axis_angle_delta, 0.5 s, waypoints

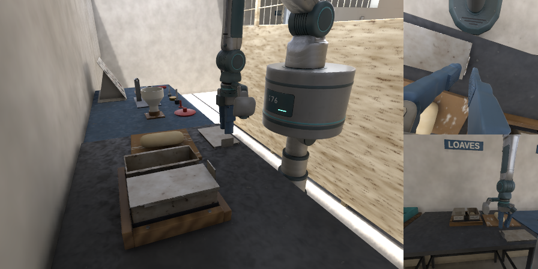R 409 -2 75, 0 0 -100, 19 98 0, 21. Base. Camera 909 666 414, -46 -80 -39, -86 51 -2

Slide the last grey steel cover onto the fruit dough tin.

position: -0.5 -0.7 -5.6; rotation: -0.60 0.66 -0.46 0.3
base: 0.0 0.0 0.0
